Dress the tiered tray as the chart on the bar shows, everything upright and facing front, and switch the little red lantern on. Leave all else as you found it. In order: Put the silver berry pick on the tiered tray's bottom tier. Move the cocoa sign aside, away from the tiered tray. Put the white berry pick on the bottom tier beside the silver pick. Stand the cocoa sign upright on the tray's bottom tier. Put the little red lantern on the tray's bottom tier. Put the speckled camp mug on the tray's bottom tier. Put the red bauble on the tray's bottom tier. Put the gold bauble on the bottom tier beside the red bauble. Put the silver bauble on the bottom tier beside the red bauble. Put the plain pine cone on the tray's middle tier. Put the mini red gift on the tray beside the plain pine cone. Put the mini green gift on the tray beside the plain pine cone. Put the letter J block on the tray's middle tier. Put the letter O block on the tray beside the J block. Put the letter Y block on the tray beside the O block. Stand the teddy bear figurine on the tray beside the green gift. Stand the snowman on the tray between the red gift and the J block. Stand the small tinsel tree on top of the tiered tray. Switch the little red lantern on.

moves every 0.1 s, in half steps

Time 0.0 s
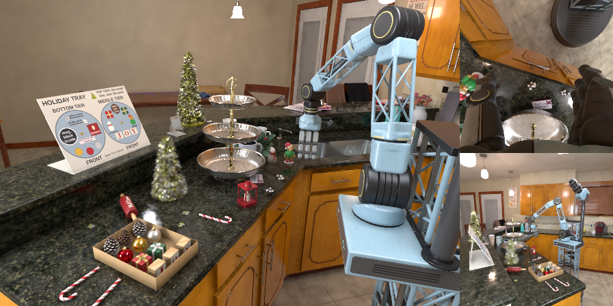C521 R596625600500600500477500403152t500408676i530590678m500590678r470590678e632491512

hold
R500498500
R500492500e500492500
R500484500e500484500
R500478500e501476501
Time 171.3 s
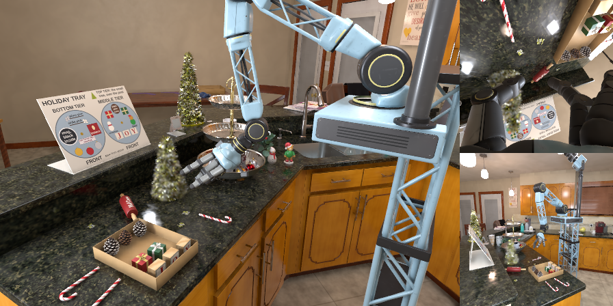C521 R479625511432574505456466417045t500465676i530624657m500533678r470624657e511461520

R407502403503536506500
R404510403502534504500
R403514405499532504500
R399520409499532504500e482530392
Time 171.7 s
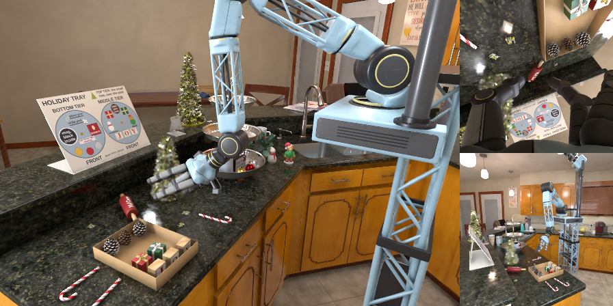C521 R459628492433572521439464430045t500465676i530624657m500533678r470624657e505463494

R397526413499530504500
R398538419497528503500
R396546426496526504500
R401554439496522504500e477576443
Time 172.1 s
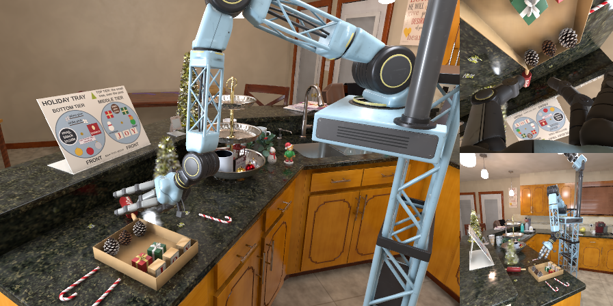C521 R438636475437571532427460444045t500465676i530624657m500533678r470624657e501473475

R408558451496518504500e476582458
R426554468497514503500e480576472
R444544483499508501500
R469528495500504503500
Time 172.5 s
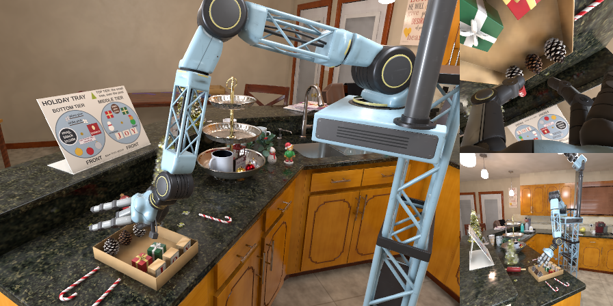C521 R424647469440571537422459452045t500465676i530624657m500533678r470624657e498488468

R487512505
hold
hold
hold
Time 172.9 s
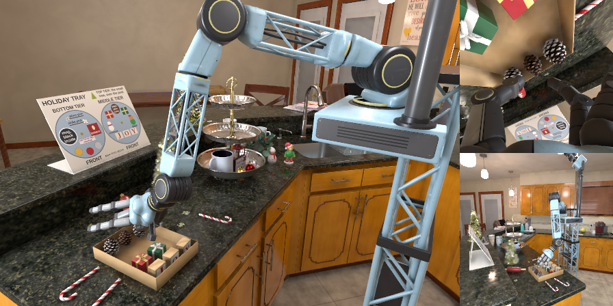C521 R423647469439570537423458452045t500465676i530624657m500533678r470624657e497490467

hold
hold
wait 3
R486516506499502499500
R475532512497506497500
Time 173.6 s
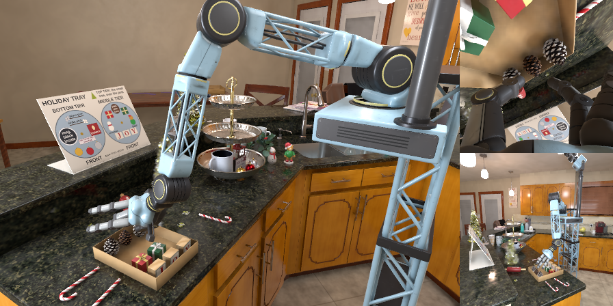C521 R422650470440571537422458453045t500465676i530624657m500533678r470624657e497491468

R476542513
R486538509499502499500
R496534507
R496528504500498500500
